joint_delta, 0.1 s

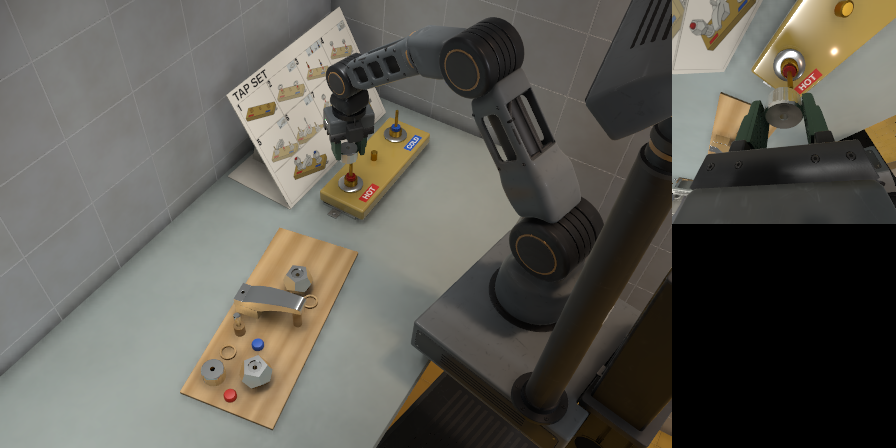R joints 3 34 95 0 50 -156, 551 -26 1002, 1 0 -100, -46 -89 -1, 43. Torso joints 573. Base. Camera -149 724 1938, 46 -47 -76, -71 -70 0

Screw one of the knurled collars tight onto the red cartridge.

R514507494500499416490
